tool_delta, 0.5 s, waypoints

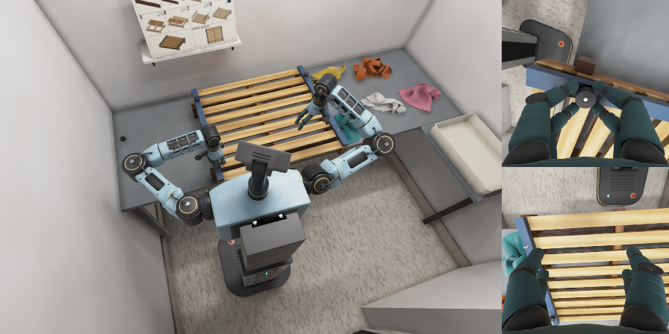R 292 930 732, 0 100 0, -96 0 -26, 112, tips 19 -66 131, 19 66 131, -19 66 131, -19 -66 131. L -148 1090 612, 0 100 0, -57 0 82, 18, tips 19 17 131, 19 -17 131, -19 -17 131, -19 17 131. Base. Camera 1245, 2 88 47, 100 -2 0

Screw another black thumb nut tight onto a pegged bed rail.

R500500500500500500500i500500500 L501500500500501357501t500500500i500500500m500500500r500500500 B500500500
